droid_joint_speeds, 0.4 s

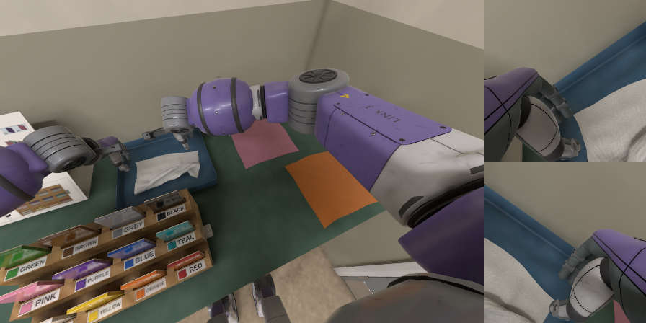R joints 100 9 -98 80 -138 65 -104, 572 78 104, 1 1 -100, 99 15 1, 31, tips 15 24 125, 21 70 126, 4 70 125, -13 70 122. L joints 89 62 -86 108 38 -60 69, 531 271 106, 2 0 -100, -99 -15 -2, 31, tips 15 -23 124, 21 -70 125, 4 -70 125, -12 -70 122. Torso joints 464. Base. Head -15 55. Camera 141 -19 541, 56 -15 -82, -26 -97 0

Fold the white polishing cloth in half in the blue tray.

[0.05, -0.12, 0.05, -0.35, 0.17, -0.12, -0.25, 0.67, 0.000, 0.000, 0.000, 0.000, 0.000, 0.000, 0.000, 0.000, 0.000, 0.000, 0.000, 0.000, 0.16, -0.12, -0.03, -0.27, 0.20, 0.05, -0.19, 0.67, 0.000, 0.000, 0.000, 0.000, 0.000, 0.000, 0.000, 0.000, 0.000, 0.000, 0.000, 0.000, 0.003, 0.000, 0.000, 0.000, 0.00, 0.00]
